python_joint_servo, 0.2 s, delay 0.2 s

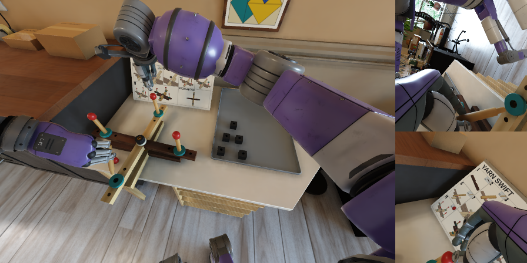R joints 111 15 -69 82 -137 87 -121, 645 3 209, 0 0 -100, 100 0 0, 6, tips 15 37 124, 24 58 125, 6 57 125, -10 40 66. L joints 100 68 -71 118 120 -63 -103, 426 144 174, 38 -34 -86, 66 75 0, 2, tips 15 -34 124, 16 -58 125, 6 -44 63, -10 -42 56. Torso joints 327. Base. Head -18 53. Camera 184 -24 500, 58 -19 -79, -32 -95 0
right.servo_j([1.929, 0.262, -1.202, 1.428, -2.395, 1.513, -2.117])
right.gripper.move(0.006)
right.move_thumb(0.015, 0.037, 0.124)
right.move_index(0.024, 0.058, 0.125)
right.move_middle(0.006, 0.057, 0.125)
right.move_ring(-0.010, 0.040, 0.066)
left.servo_j([1.753, 1.195, -1.243, 2.052, 2.095, -1.107, -1.802])
left.gripper.move(0.002)
left.move_thumb(0.015, -0.034, 0.124)
left.move_index(0.016, -0.058, 0.125)
left.move_middle(0.006, -0.044, 0.063)
left.move_ring(-0.010, -0.042, 0.056)
torso.move(0.327)
base.move(0.000, 0.000, 0.000)
head.move(-0.322, 0.917)

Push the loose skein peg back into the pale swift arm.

right.move_thumb(0.015, 0.036, 0.124)
right.move_middle(0.006, 0.057, 0.126)
left.servo_j([1.565, 1.379, -1.182, 2.140, 2.279, -0.895, -2.239])
left.gripper.move(0.000)
left.move_thumb(0.016, -0.041, 0.122)
left.move_index(0.017, -0.051, 0.123)
